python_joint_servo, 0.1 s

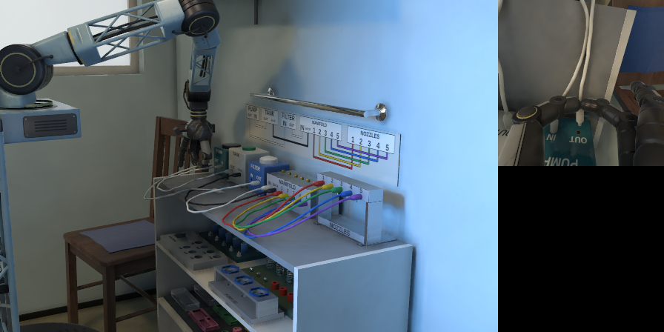R joints 25 68 57 105 106 -54 158, 682 174 43, 0 0 -100, -1 100 0, 0, tips 0 -12 159, 30 95 176, 0 8 161, -30 94 176. Torso joints 536. Camera -270 -1702 491, 52 83 -21, 85 -53 0
arm.servo_j([0.434, 1.193, 0.997, 1.834, 1.851, -0.951, 2.757])
arm.gripper.move(0.000)
arm.move_thumb(0.000, -0.012, 0.159)
arm.move_index(0.030, 0.095, 0.176)
arm.move_middle(0.000, 0.008, 0.161)
arm.move_ring(-0.030, 0.094, 0.176)
torso.move(0.536)

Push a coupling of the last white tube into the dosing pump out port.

arm.servo_j([0.433, 1.194, 0.998, 1.830, 1.854, -0.953, 2.754])
arm.move_thumb(0.000, 0.008, 0.144)
arm.move_middle(0.000, -0.022, 0.137)
